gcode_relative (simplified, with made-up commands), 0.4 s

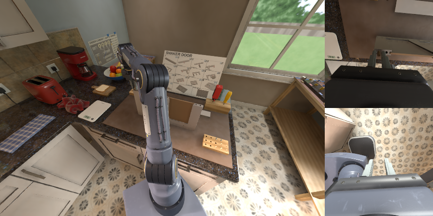R 201 -330 1126, -1 0 -100, 0 -100 0, 32. L 92 698 1188, 2 1 -100, 70 -72 0, 14. Base. Head 65 45. Camera 4 75 1594, 30 64 -70, 91 -42 0

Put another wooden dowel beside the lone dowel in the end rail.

T1 G91 G1 X0.1 Y0.6 Z0.2
T2 G91 G1 X11.1 Y-35.1 Z42.1 A-0.3 B0.1 C0.1 S14.4
